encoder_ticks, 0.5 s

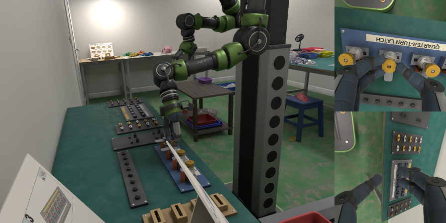R joints -9 -46 143 0 -108 2, 224 -198 248, 47 7 -88, 87 12 48, 26, tips 0 -22 145, 12 21 147, -12 21 147. L joints -7 -2 82 -38 -88 -79, 434 240 70, -1 -3 -100, 0 100 -3, 16, tips 0 17 145, 12 -17 147, -12 -15 146. Torso joints 830. Base. Camera 706 1007 450, -30 -90 -31, -94 33 -6
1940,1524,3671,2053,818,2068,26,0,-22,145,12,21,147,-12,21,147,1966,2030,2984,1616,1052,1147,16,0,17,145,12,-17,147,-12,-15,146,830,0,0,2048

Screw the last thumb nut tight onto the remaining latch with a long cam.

1940,1524,3671,2053,818,2068,26,0,-22,145,12,20,147,-12,21,147,2027,1921,3090,1795,1515,417,1,0,9,143,12,-9,144,-12,-9,145,830,0,0,2048
